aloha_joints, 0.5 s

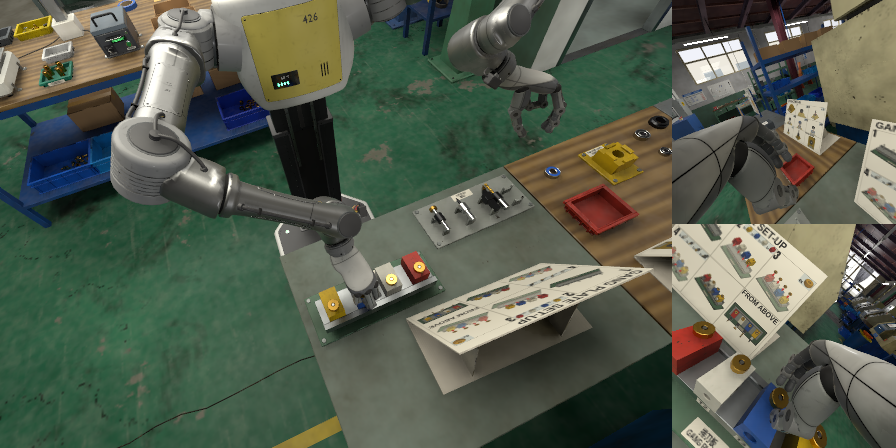R joints 91 34 -108 96 -134 49 -86, 617 -31 110, 0 -1 -100, 98 21 0, 33, tips 15 26 134, 26 75 135, 7 75 136, -11 44 71. L joints 99 89 -97 133 -125 102 -40, 499 422 360, 35 15 -93, -25 -94 -24, 33, tips 15 -26 134, 26 -75 135, 7 -75 135, -11 -43 71. Torso joints 839. Base. Camera 904 -131 880, -54 11 -84, 33 94 -9
[1.734, 1.558, -1.694, 2.321, -2.181, 1.773, -0.692, 0.31, 0.015, -0.026, 0.134, 0.026, -0.075, 0.135, 0.007, -0.075, 0.135, -0.011, -0.043, 0.071, 1.585, 0.593, -1.880, 1.669, -2.338, 0.861, -1.493, 0.32, 0.015, 0.026, 0.134, 0.026, 0.075, 0.135, 0.007, 0.075, 0.136, -0.011, 0.044, 0.071, 0.839, 0.000, 0.000, 0.000]

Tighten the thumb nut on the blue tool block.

[1.734, 1.559, -1.694, 2.321, -2.181, 1.773, -0.692, 0.32, 0.014, -0.027, 0.134, 0.026, -0.076, 0.135, 0.007, -0.075, 0.135, -0.011, -0.044, 0.071, 1.591, 0.627, -1.920, 1.653, -2.339, 0.663, -1.665, 0.20, 0.016, 0.032, 0.134, 0.026, 0.067, 0.135, 0.007, 0.070, 0.135, -0.011, 0.044, 0.071, 0.839, 0.000, 0.000, 0.000]
